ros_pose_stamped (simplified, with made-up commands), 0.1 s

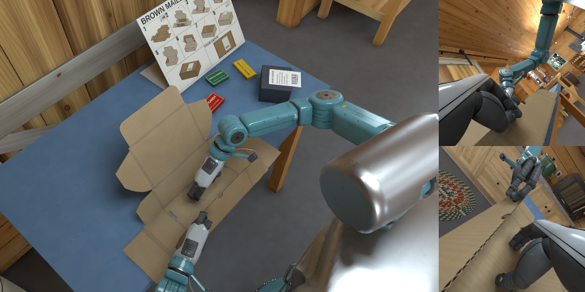R 498 -7 837, 12 1 -99, -1 100 1, 58, tips 12 11 124, 20 84 125, 4 84 125. L 407 83 885, 27 -77 -58, -19 55 -81, 0, tips 10 -46 119, 20 -40 121, 2 -50 125. Base. Camera 151 387 1823, 35 -45 -82, -77 -64 3
right_pose: {position: {x: 0.4977, y: -0.0065, z: 0.8373}, orientation: {x: -0.007, y: 0.998, z: 0.005, w: 0.061}}
right_gripper: {position: 0.0578}
right_thumb: {thumb_x: 0.0123, thumb_y: 0.0111, thumb_z: 0.1240}
right_index: {index_x: 0.0199, index_y: 0.0837, index_z: 0.1247}
right_middle: {middle_x: 0.0038, middle_y: 0.0841, middle_z: 0.1254}
left_pose: {position: {x: 0.4065, y: 0.0827, z: 0.8853}, orientation: {x: -0.151, y: 0.876, z: -0.451, w: 0.077}}
left_gripper: {position: 0.0000}
left_thumb: {thumb_x: 0.0103, thumb_y: -0.0456, thumb_z: 0.1190}
left_index: {index_x: 0.0197, index_y: -0.0404, index_z: 0.1213}
left_middle: {middle_x: 0.0025, middle_y: -0.0500, middle_z: 0.1248}
base: {forward: 0.0000, left: 0.0000, turn_left: 0.000}

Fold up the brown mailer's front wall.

right_pose: {position: {x: 0.4943, y: -0.0091, z: 0.8252}, orientation: {x: -0.009, y: 0.998, z: 0.000, w: 0.055}}
right_gripper: {position: 0.0582}
right_thumb: {thumb_x: 0.0154, thumb_y: 0.0106, thumb_z: 0.1245}
right_index: {index_x: 0.0209, index_y: 0.0834, index_z: 0.1250}
right_middle: {middle_x: 0.0039, middle_y: 0.0835, middle_z: 0.1255}
left_pose: {position: {x: 0.3834, y: 0.0830, z: 0.8871}, orientation: {x: -0.177, y: 0.835, z: -0.510, w: 0.108}}
left_thumb: {thumb_x: 0.0158, thumb_y: -0.0551, thumb_z: 0.1145}
left_index: {index_x: 0.0212, index_y: -0.0349, index_z: 0.1188}
left_middle: {middle_x: 0.0043, middle_y: -0.0429, middle_z: 0.1213}
